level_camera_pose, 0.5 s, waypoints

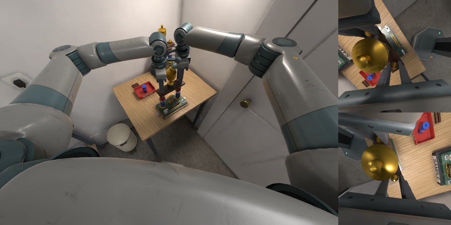R 65 509 539, 0 100 -1, -14 1 99, 34. L -45 509 460, 0 100 0, 14 0 -99, 26. Base. Camera 728, 0 86 51, 100 0 0
R516627385500600499486501599034 L489627365500600500514500401026 B500500500

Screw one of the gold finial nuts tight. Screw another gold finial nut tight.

R516627385500600500402500520034 L489627365500600500598500480041
